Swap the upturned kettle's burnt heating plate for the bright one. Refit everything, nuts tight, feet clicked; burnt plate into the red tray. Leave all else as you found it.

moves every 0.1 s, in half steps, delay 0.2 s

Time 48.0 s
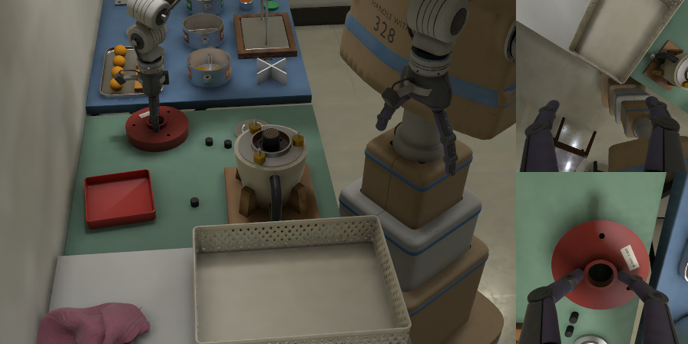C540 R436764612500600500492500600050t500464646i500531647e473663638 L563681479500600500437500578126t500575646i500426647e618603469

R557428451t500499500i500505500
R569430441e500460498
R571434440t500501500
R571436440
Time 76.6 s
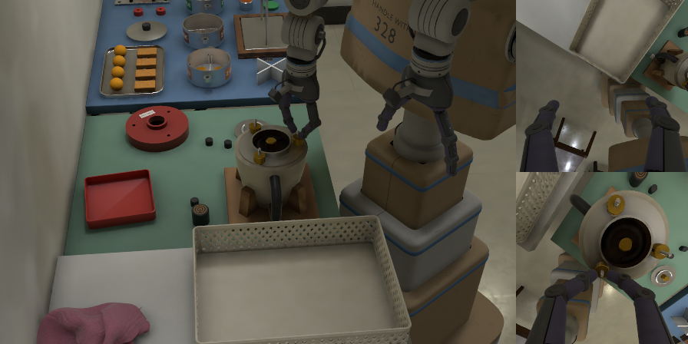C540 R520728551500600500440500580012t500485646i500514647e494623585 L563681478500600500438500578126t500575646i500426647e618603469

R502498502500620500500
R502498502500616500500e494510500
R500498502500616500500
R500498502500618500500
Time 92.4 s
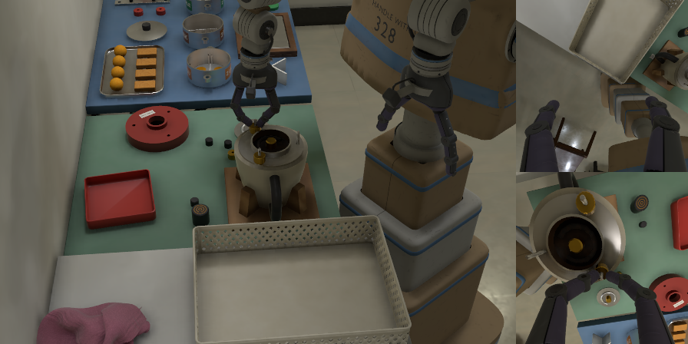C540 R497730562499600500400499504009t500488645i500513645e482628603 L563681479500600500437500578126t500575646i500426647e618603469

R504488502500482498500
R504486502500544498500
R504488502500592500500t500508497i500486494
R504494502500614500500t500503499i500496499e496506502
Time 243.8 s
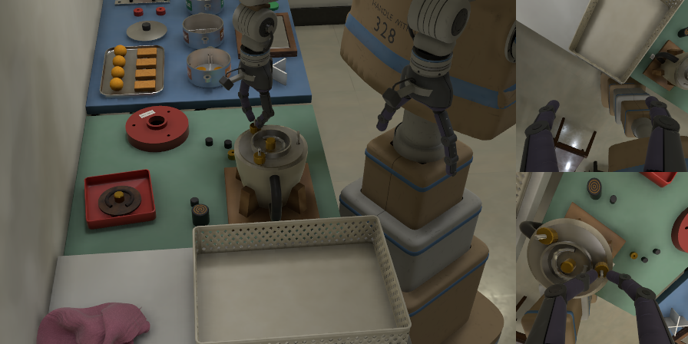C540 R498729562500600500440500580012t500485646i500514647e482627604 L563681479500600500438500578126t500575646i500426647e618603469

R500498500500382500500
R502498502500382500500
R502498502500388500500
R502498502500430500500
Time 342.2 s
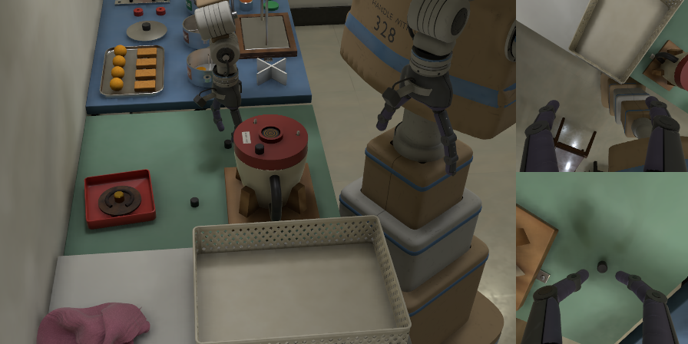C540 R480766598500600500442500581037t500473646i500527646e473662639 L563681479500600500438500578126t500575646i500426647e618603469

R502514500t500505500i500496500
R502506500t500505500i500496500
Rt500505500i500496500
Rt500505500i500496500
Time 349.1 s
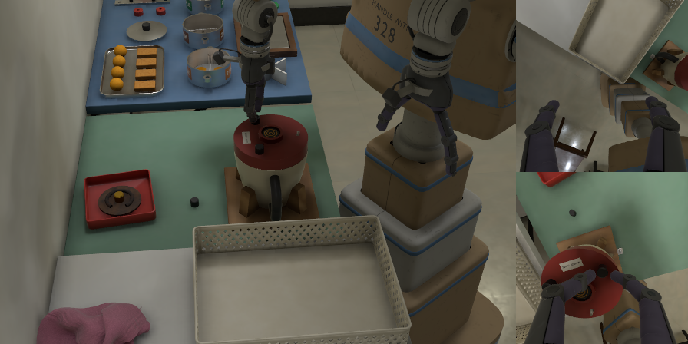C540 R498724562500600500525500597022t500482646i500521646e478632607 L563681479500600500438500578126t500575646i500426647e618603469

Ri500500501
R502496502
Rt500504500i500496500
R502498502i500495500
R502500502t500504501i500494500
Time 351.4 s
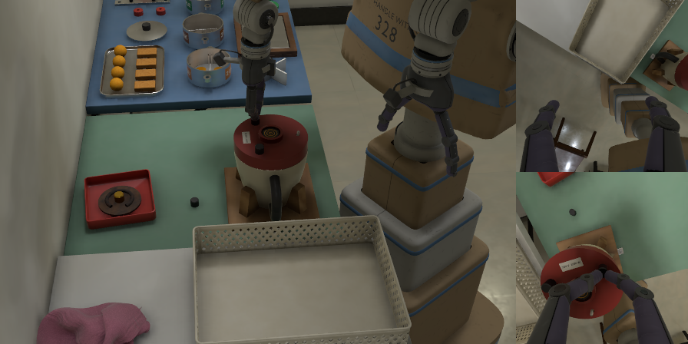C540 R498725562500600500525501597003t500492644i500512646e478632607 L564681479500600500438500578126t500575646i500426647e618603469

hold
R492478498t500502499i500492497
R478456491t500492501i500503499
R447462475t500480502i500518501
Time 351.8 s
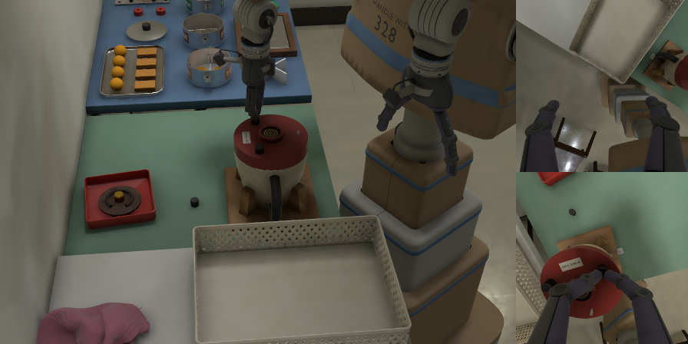C540 R498725562500600500525500597002t500492645i500511647e478632607 L563681479500600500437500578126t500575646i500426647e618603469

R418486462t500478501i500523501
R408508455
R408526455t500493500i500509500e506522452
R426554464e505536450
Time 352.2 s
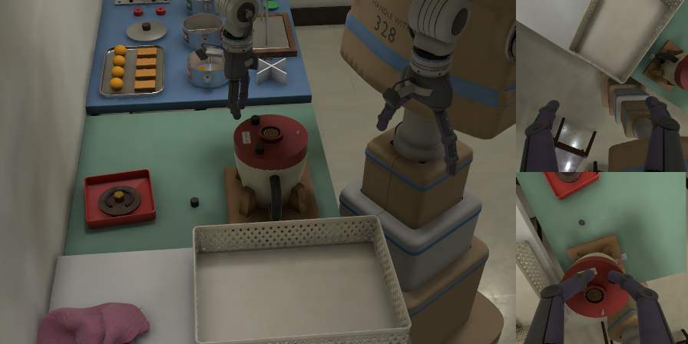C540 R487719557501600500525500597027t500477646i500521646e479630607 L563681479500600500438500578126t500575646i500426647e618603469

R443580473
R463598482
R477606489
R480608491
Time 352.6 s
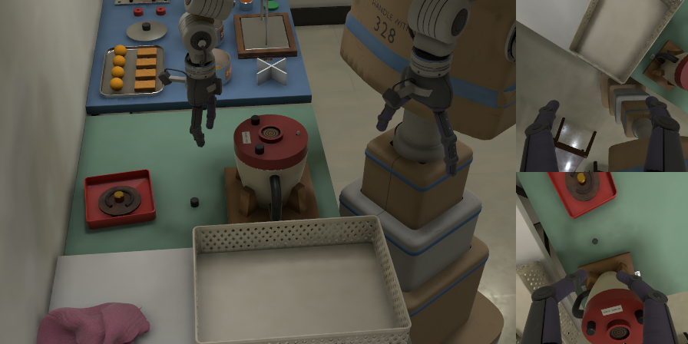C540 R471727549501600500525499597043t500470646i500529646e480638597 L563681479500600500438500578126t500575646i500426647e618603469

R482602491
R486588493e511576475
R492564498e509562480
R498532500
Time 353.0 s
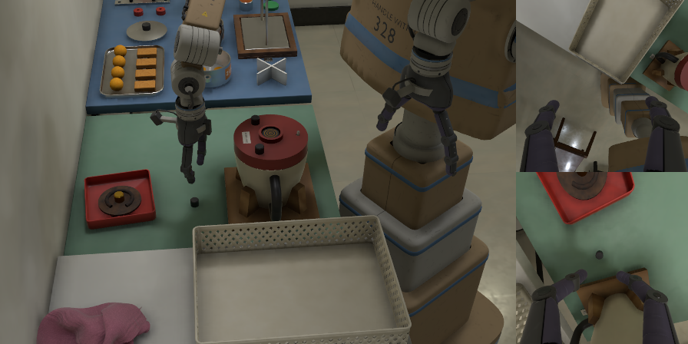C540 R465753546501600500525500597043t500470646i500529646e480654590 L563681479500600500438500578126t500575646i500426647e618603469

R500510502
hold
hold
hold
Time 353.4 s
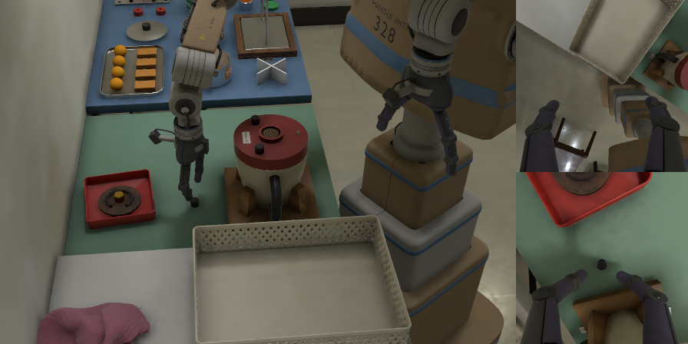C540 R463762545500600500525500597043t500470646i500529646e481662588 L563681479500600500438500578126t500575646i500426647e618602469

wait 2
R502516502t500505500i500495500
R502534502
R502534500t500505500
R502528500500500500500t500505500i500495500e513536489
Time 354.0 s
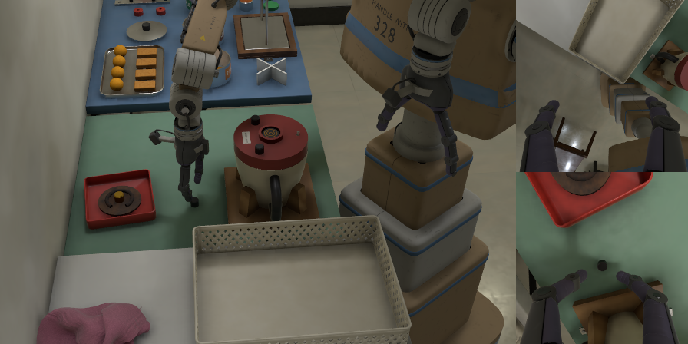C540 R463763545500600500525500597043t500470646i500529646e482663588 L563681479500600500438500578126t500575646i500426647e618602469

R502522502t500505500i500496500
R502514504t500505500i500496500
R502506502t500505500i500496500
Rt500505500i500496500
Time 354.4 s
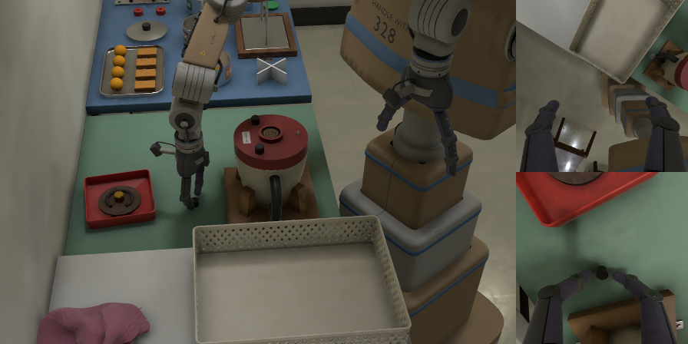C540 R463770545500600500526500597030t500477646i500524646e484670586 L563681479500600500438500578126t500575646i500426647e618603469

Rt500505500i500496500
Rt500505500i500496500
Rt500505500i500496500
R502494502t500502499i500497499
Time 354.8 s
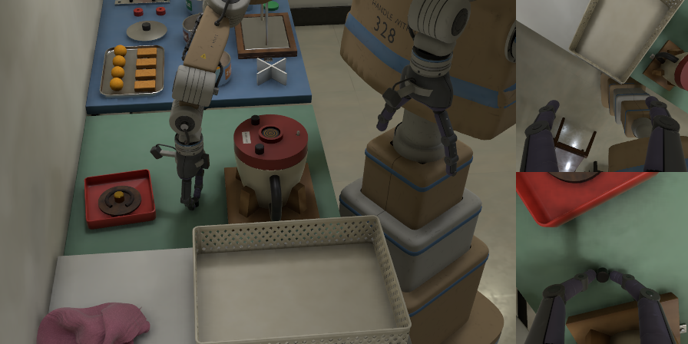C540 R463772545500600500526500597018t500484646i500518646e484670586 L563681479500600500438500578126t500575646i500426647e618603469

R502472502t500506497i500489496
R504444502t500511494i500482492
R508418504t500512495i500481492
R512402505t500512495
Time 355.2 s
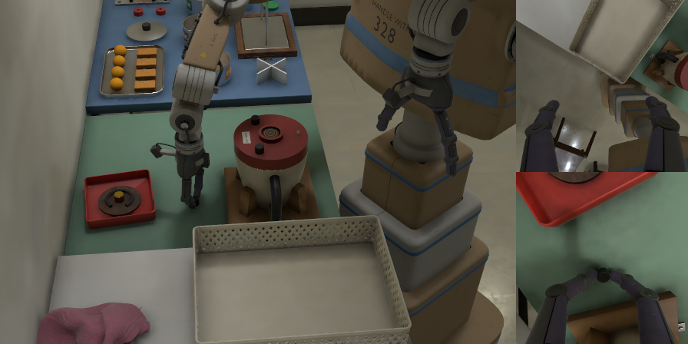C540 R463770545500600500526500597015t500486646i500517647e483669586 L563681479500600500438500578126t500575646i500426647e618603469

R520398505
R528396505
R532398506e501434512
R534398506e505434510
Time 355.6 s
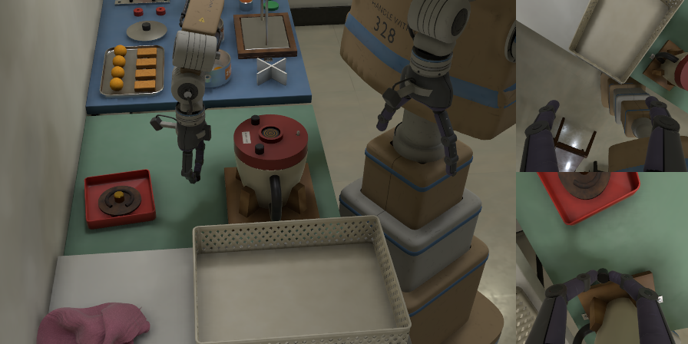C540 R465751545499600499526501597013t500487645i500516646e479655592 L563681479500600500438500578126t500575646i500426647e618603469

R540402506e512430509
R550408507e518428507
R570426510e518438507
R588446511e516456503
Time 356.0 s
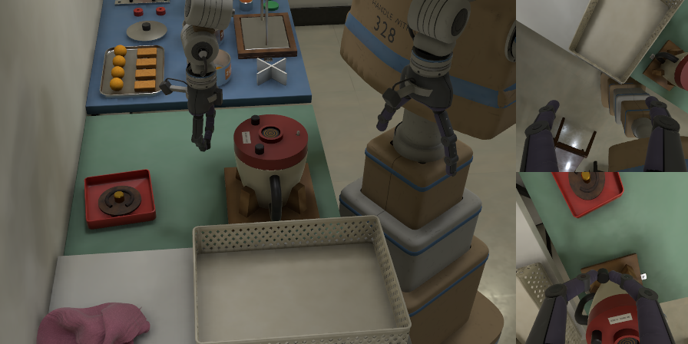C540 R472729546499600499526501597013t500487645i500516646e479640597 L563681479500600500438500578126t500575646i500426647e618603469

R598470511e518464495
R603484513e521472487
R607490514e519482481
R605490513
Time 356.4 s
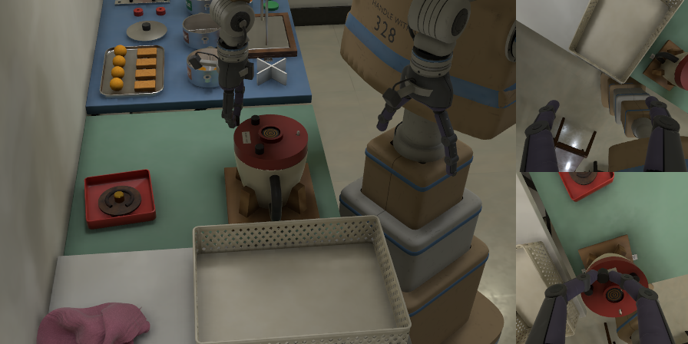C540 R490717548499600499526501597013t500487645i500516646e483628598 L563681479500600500438500578126t500575646i500426647e618603469

R598490511
R590494511
R564506509
R534516506
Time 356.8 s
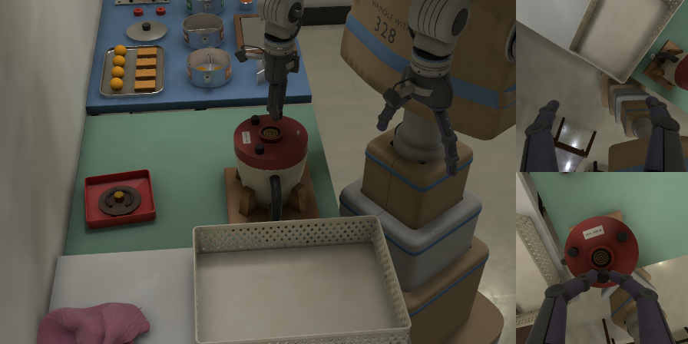C540 R511715550499600500526501597013t500487645i500516646e487624594 L563681479500600500438500578126t500575646i500426647e618603469

R514512503
hold
hold
hold
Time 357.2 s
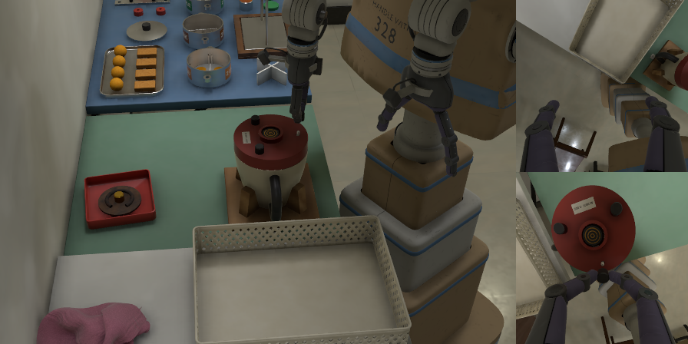C540 R520718551500600500526500597013t500487645i500516646e489626589 L563681478500600500438500578126t500575646i500426647e618603469

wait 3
R500500502
R498502502
R498504502
R500508502
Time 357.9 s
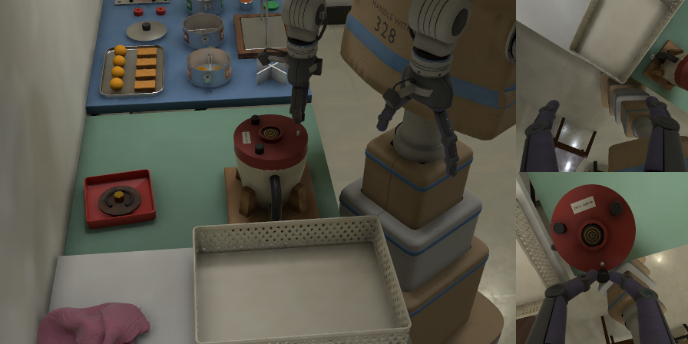C540 R520718551500600500526500597013t500487645i500516646e489626589 L563681479500600500438500578126t500575646i500426647e618603469

R500508502
R500508502
R502510502
R502510502
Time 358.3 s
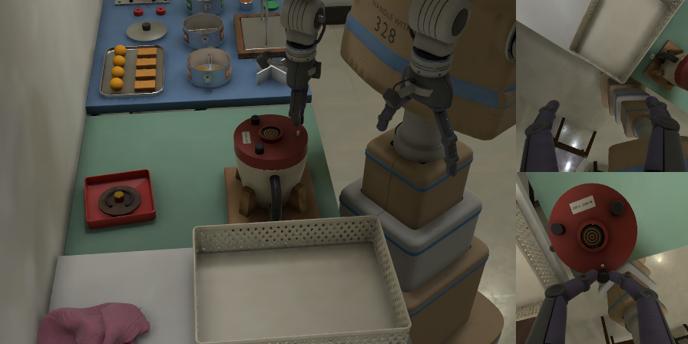C540 R520720551500600500526500597013t500487645i500516646e489627589 L563681479500600500438500578126t500575646i500426647e618603469

R502508502
R502508502
R500510502
R500510502
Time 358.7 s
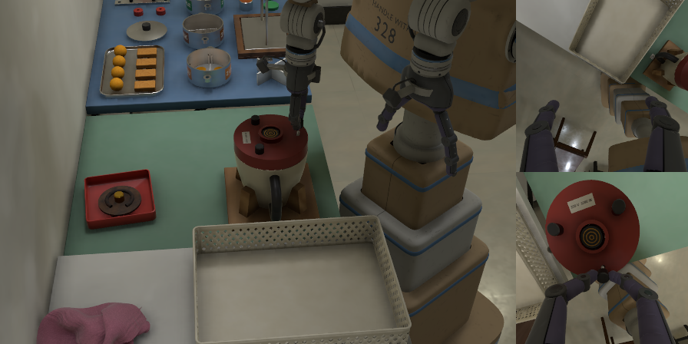C540 R520722551500600500526500597013t500487645i500516646e488629588 L563681479500600500438500578126t500575646i500426647e618603469

R502508502
R502508504
R502508504
R500510502
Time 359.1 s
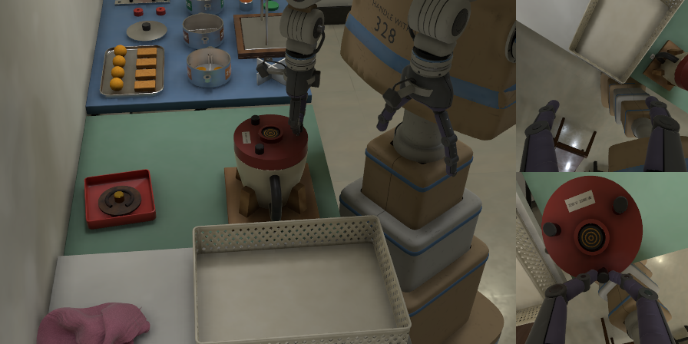C540 R520725551500600500526500597013t500487645i500516646e488631587 L563681479500600500438500578126t500575646i500426647e618603469

R500510502
R502506502
hold
hold
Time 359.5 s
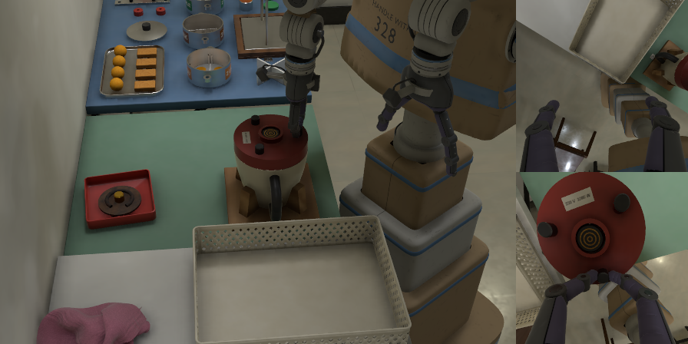C540 R520727551500600500526500597013t500487645i500516646e488633586 L563681479500600500438500578126t500575646i500426647e618603469

R502498502t500511496i500483494
R502496502t500505498i500492497
Rt500499500i500501500
R502494502t500497500i500503500
R504486502t500497500i500504500
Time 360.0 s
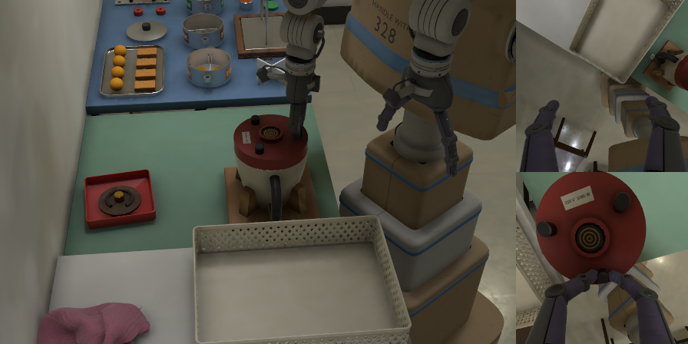C540 R520727551500600500526500597014t500486646i500516646e488633586 L563681479500600500438500578126t500575646i500426647e618603469

R504480502
R504480502t500497500i500501500
R502482502t500497500
Rt500497500
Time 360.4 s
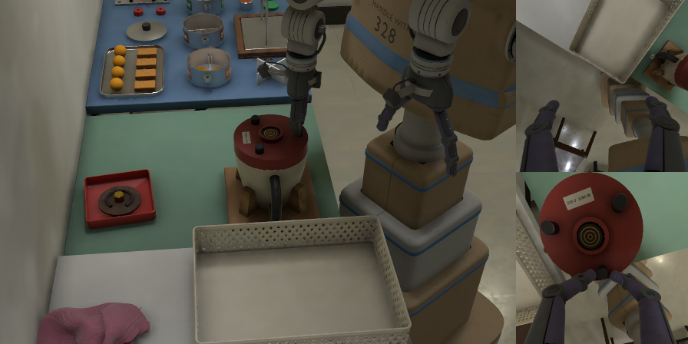C540 R521725551500600500525500597021t500483646i500520646e488631587 L563681479500600500438500578126t500575646i500426647e618603469

hold
hold
Rt500504500i500496500
hold
Rt500504500
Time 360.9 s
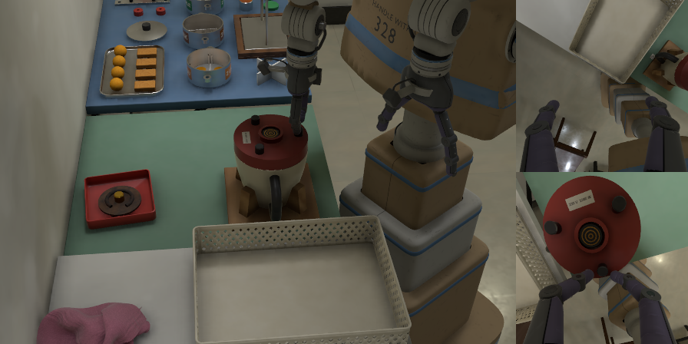C540 R521723551500600500526500597024t500480646i500520646e488630587 L563681479500600500438500578126t500575646i500426647e618603469

Rt500504500i500496500
Rt500504500
R500500504t500504500i500496500
R500502504t500504500i500496500
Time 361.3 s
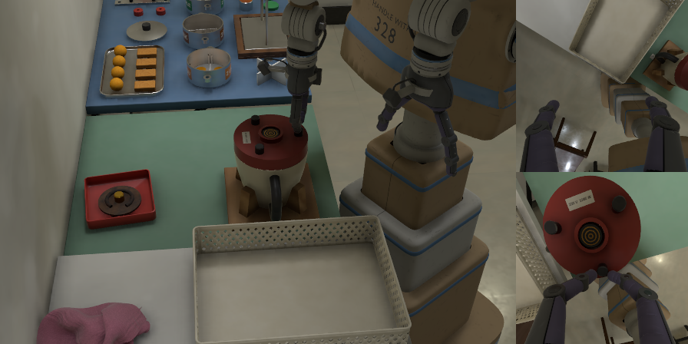C540 R521723551500600500526500597015t500484646i500516646e488630587 L563681479500600500438500578126t500575646i500426647e618603469

R502504502t500504500i500496500
R502508502t500504500i500496500
R502510502t500504500i500496500
R500512502t500504500i500501500
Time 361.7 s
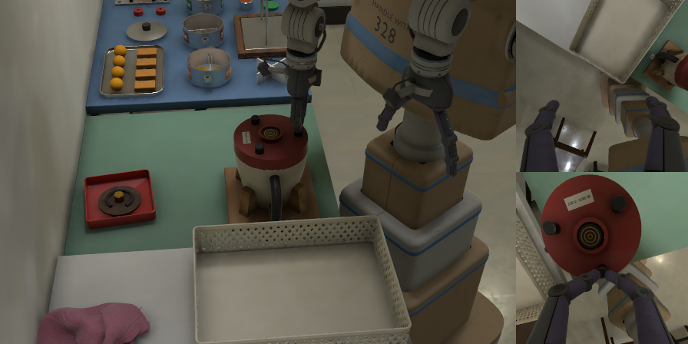C540 R521724551500600500526500597005t500489646i500512646e488631587 L563681479500600500438500578126t500575646i500426647e618603469

R500516502t500504500
R502518504t500507497i500489496
R502520506t500513493i500476490
Rt500518489i500468483
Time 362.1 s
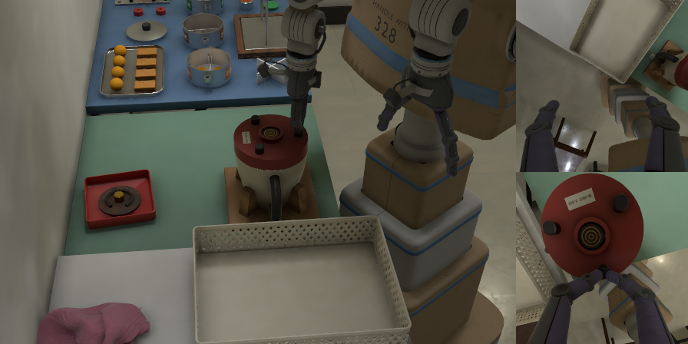C540 R520725551500600499526501597004t500493646i500514646e488631587 L563681479500600500438500578126t500575646i500426647e618603469

R502518506t500517490i500469484
R502510504t500518490i500469484
R502502504e502496498
R502500504
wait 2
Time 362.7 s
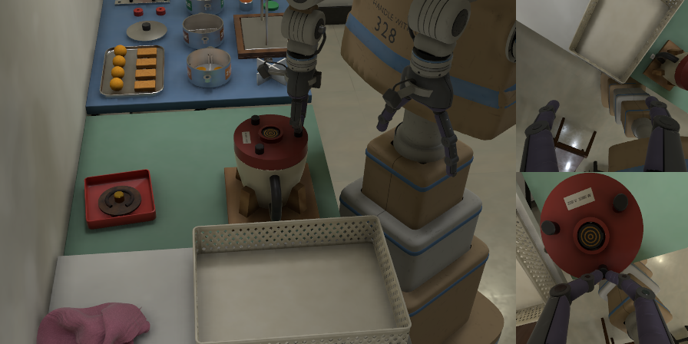C540 R520725551500600500526500597003t500493645i500512646e488631587 L563681478500600500437500578126t500575646i500426647e618603469

R502472504t500514493i500475487
R500442504t500491501i500500499
R489418513t500461504i500535504
R475410527t500455503i500547503
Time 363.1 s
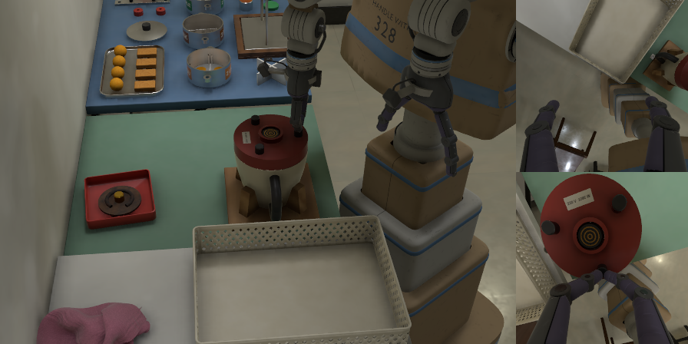C540 R521723551500600500526500597000t500496644i500506644e489629587 L563681478500600500438500578126t500575646i500426647e618603469

R452432546t500464500
R429460562e483472593
R418476574e485478601
R420480574i500503499e485494597
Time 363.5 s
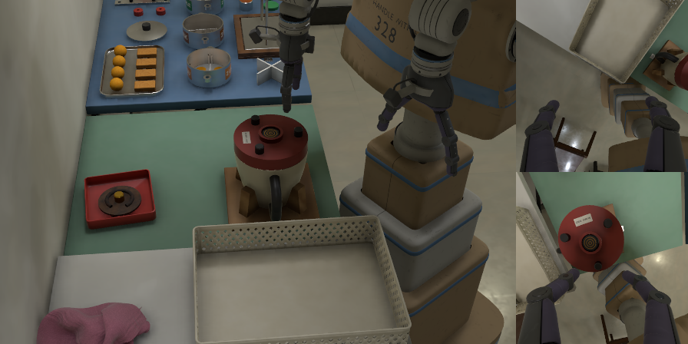C540 R515706556500600499526501597075t500453647i500545648e487619601 L564681479500600500438500578126t500575646i500426647e618603469

R420484574t500499500e493498592
R418484574e502496586
R420482572e502504576
R424484568e507504564
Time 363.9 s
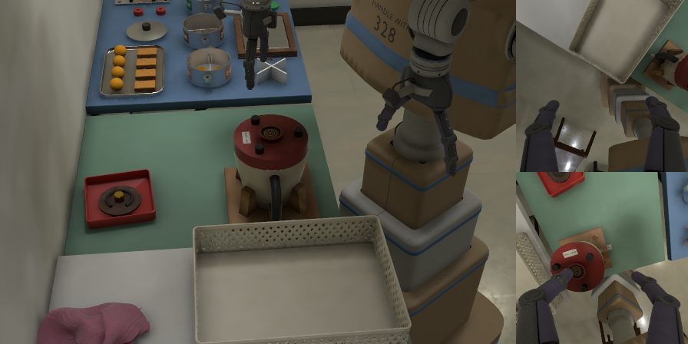C540 R496702572501600499526500597089t500447646i500553647e484617624 L563681479500600500438500578126t500575646i500426647e618603469

R435486557e512498547
R454488542e509498526
R477492521
R494496508
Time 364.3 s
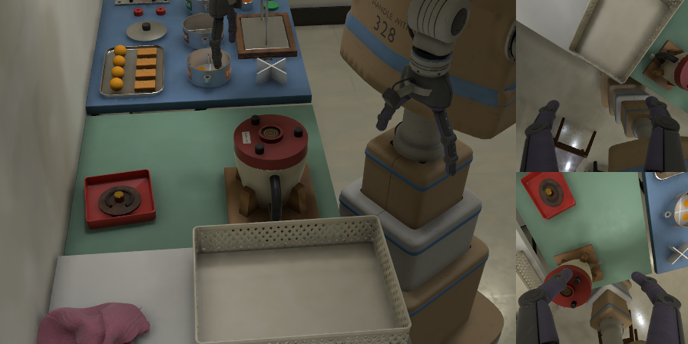C540 R480699587501600499525500597090t500447646i500553647e486617640 L563681479500600500437500578126t500575646i500426647e618603469

hold
hold
hold
hold
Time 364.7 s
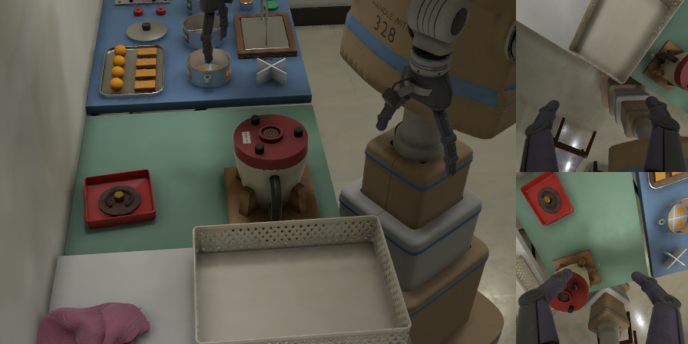C540 R476699590500600500526500597090t500447646i500553647e486617642 L563681479500600500438500578126t500575646i500426647e618603469

R502496498
hold
R504496498
hold
hold
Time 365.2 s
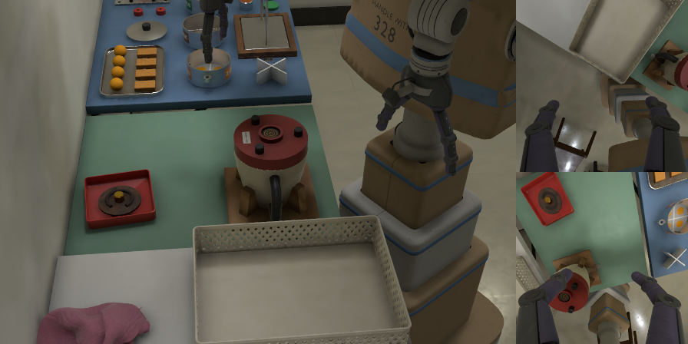C540 R476698589500600500526500597090t500447646i500553647e486617642 L563681479500600500438500578126t500575646i500426647e618603469

hold
hold
hold
hold
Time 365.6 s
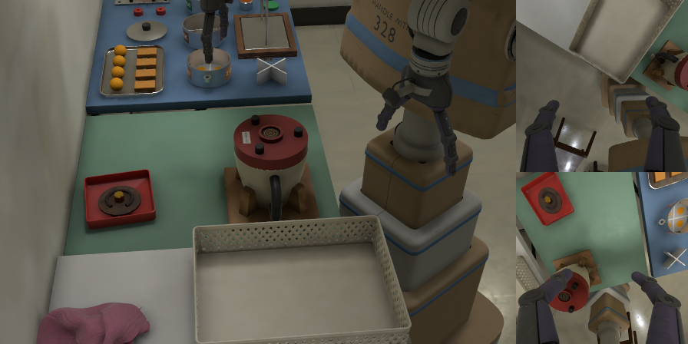C540 R477698589500600500526500597090t500447646i500553647e486617642 L563681479500600500438500578126t500575646i500426647e618603469

hold
hold
hold
hold
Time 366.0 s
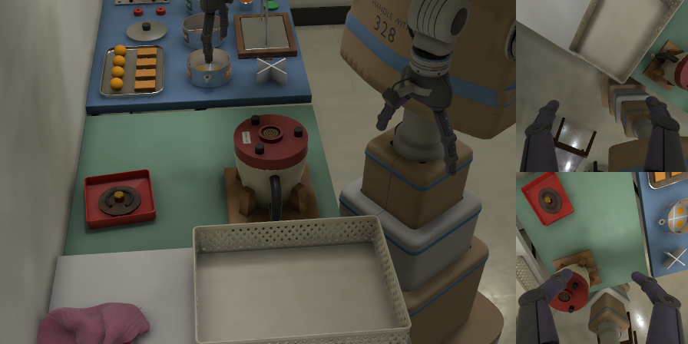C540 R477698589500600500526500597090t500447646i500553647e486617642 L563681479500600500438500578126t500575646i500426647e618603469

done
